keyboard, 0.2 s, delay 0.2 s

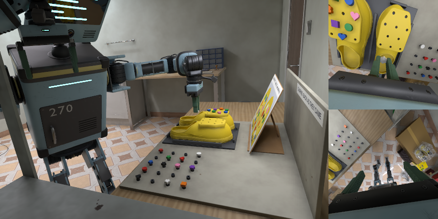R -317 33 608, 0 100 0, -78 0 -62, 110. L 121 284 949, 0 100 -1, -38 -1 -92, 17. Base. Camera 440, -3 28 96, 100 10 0

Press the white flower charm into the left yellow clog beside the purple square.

L> d25 r2 w37 x17
